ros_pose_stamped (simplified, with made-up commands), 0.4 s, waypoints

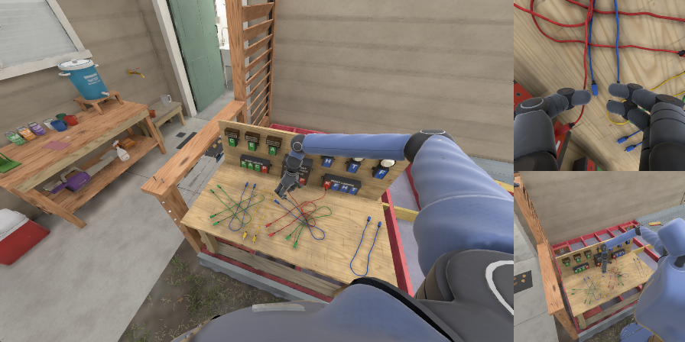R 703 -327 77, 1 3 -100, -39 92 3, 24, tips 0 -24 159, 15 23 160, -15 22 160. Camera 135 -25 913, 68 -15 -72, -21 -98 0
pose: {position: {x: 0.7034, y: -0.3274, z: 0.0775}, orientation: {x: -0.196, y: 0.980, z: 0.015, w: 0.008}}
gripper: {position: 0.0244}
thumb: {thumb_x: 0.0000, thumb_y: -0.0244, thumb_z: 0.1586}
index: {index_x: 0.0152, index_y: 0.0227, index_z: 0.1598}
middle: {middle_x: -0.0152, middle_y: 0.0224, middle_z: 0.1600}

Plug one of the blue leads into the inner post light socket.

pose: {position: {x: 0.7111, y: -0.3404, z: 0.0448}, orientation: {x: -0.305, y: 0.952, z: 0.019, w: 0.001}}
gripper: {position: 0.0248}
thumb: {thumb_x: 0.0000, thumb_y: -0.0243, thumb_z: 0.1586}
index: {index_x: 0.0152, index_y: 0.0225, index_z: 0.1599}
middle: {middle_x: -0.0152, middle_y: 0.0223, middle_z: 0.1601}
